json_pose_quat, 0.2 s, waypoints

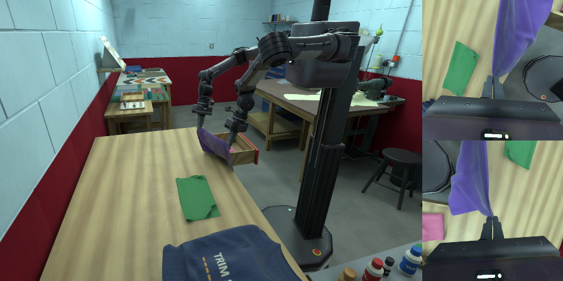R 582 -155 971, 19 27 -94, 85 44 30, 3. L 456 76 971, 33 4 -94, -83 -47 -31, 3. Base. Camera 680 1085 1463, -12 -90 -42, -99 13 0
{"right": {"position": [0.582, -0.155, 0.971], "rotation": [0.014, 0.503, 0.847, 0.170], "gripper": 0.003}, "left": {"position": [0.456, 0.076, 0.971], "rotation": [0.103, -0.847, 0.504, -0.134], "gripper": 0.003}, "base": [0.000, 0.000, 0.000]}

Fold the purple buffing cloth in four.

{"right": {"position": [0.595, -0.146, 0.959], "rotation": [0.015, 0.503, 0.847, 0.171], "gripper": 0.006}, "left": {"position": [0.469, 0.083, 0.958], "rotation": [0.104, -0.847, 0.503, -0.136], "gripper": 0.006}}
